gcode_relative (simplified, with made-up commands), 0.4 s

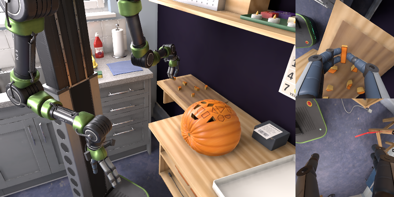R 257 -203 67, 31 -6 -95, 94 -14 31, 126, tips 0 -75 146, 12 74 147, -12 74 147. L 63 747 70, 0 0 -100, 18 98 0, 10, tips 0 11 145, 12 -16 146, -12 -15 146. Base. Camera 728 -598 778, -48 71 -52, 84 55 -1

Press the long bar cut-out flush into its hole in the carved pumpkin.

T2 G91 G1 X11.1 Y-5.0 Z9.4 A2.3 B3.5 C-7.7 S0.0
